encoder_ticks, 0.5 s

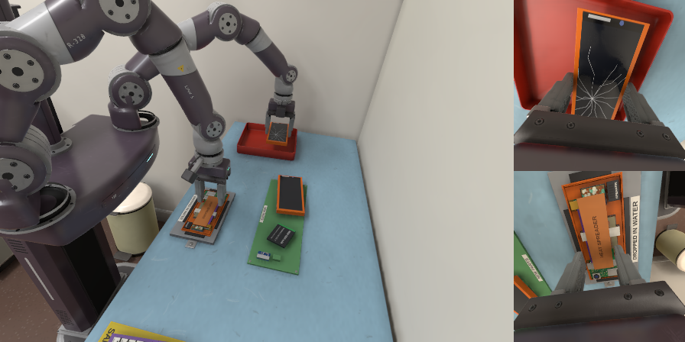R joints -40 23 25 107 0 24 -46, 328 39 48, 0 1 -100, -100 7 0, 47. L joints 32 48 7 75 0 49 -123, 481 455 66, 0 0 -100, 100 -1 0, 77. Torso joints 653. Base. Camera 494 -506 540, -7 82 -57, 99 13 7
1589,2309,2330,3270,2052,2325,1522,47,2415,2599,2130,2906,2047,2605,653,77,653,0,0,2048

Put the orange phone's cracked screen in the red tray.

1589,2319,2349,3277,2043,2285,1536,47,2412,2642,2150,2891,2040,2555,655,67,653,0,0,2048
